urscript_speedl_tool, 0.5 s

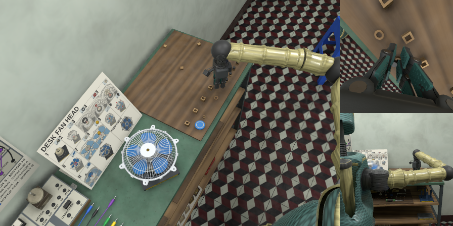R 120 1138 842, 0 100 1, -14 -1 99, 12. Base. Camera 1201, -9 85 52, 99 11 0

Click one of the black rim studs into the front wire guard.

speedl(in_tool([0.111, -0.177, -0.059, 0.00, 0.01, -0.99]), a=5)
rq_move(255)
set_base([0.000, 0.000, 0.000])
